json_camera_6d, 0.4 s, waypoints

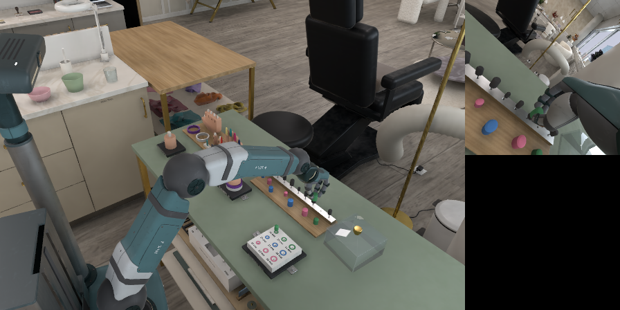R 274 130 1166, 5 79 61, 82 -38 42, 10, tips 16 34 124, 24 60 126, 6 59 125. Camera 870, -1 -81 -59
{"arm": {"position": [0.274, 0.130, 1.166], "rotation": [-0.569, -0.480, 0.668, 0.820, -0.384, 0.423], "gripper": 0.010, "thumb": [0.016, 0.034, 0.124], "index": [0.024, 0.060, 0.126], "middle": [0.006, 0.059, 0.125]}}

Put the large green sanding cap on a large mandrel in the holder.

{"arm": {"position": [0.274, 0.145, 1.177], "rotation": [-0.576, -0.479, 0.663, 0.817, -0.380, 0.434], "gripper": 0.000, "thumb": [0.016, 0.049, 0.119], "index": [0.022, 0.051, 0.123], "middle": [0.006, 0.052, 0.122]}}
